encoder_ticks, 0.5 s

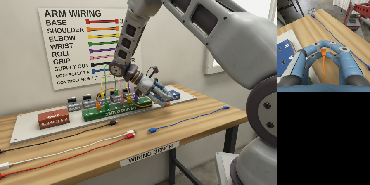R joints 40 48 95 -37 80 -113, 556 -418 69, -78 -12 -61, -11 99 -6, 0, tips 18 -4 145, 18 5 145, -18 12 146, -18 -13 145. Torso joints 380. Camera 481 345 376, 24 -91 -34, -97 -24 -4
2505,2589,3128,1623,2961,759,0,18,-4,145,18,5,145,-18,12,146,-18,-13,145,380

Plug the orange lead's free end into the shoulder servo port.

2524,2451,3124,1744,2930,807,0,18,20,128,18,-33,116,-18,-27,119,-18,26,119,380
